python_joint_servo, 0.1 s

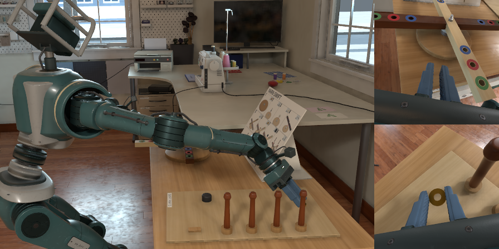R joints 84 72 -102 71 -133 58 83, 509 -678 62, 30 -63 -71, -90 -44 1, 28. L joints 18 47 -27 121 -115 50 -14, 462 121 87, 50 -69 -52, -80 -59 1, 12. Torso joints 264. Base. Camera -391 -1362 625, 56 78 -29, 81 -59 -1
right.servo_j([1.457, 1.262, -1.786, 1.241, -2.320, 1.016, 1.452])
right.gripper.move(0.028)
left.servo_j([0.309, 0.819, -0.473, 2.118, -2.002, 0.869, -0.236])
left.gripper.move(0.012)
torso.move(0.264)
base.move(0.000, 0.000, 0.000)

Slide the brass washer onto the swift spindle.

right.servo_j([1.463, 1.328, -1.768, 1.473, -2.386, 1.048, 1.463])
right.gripper.move(0.000)
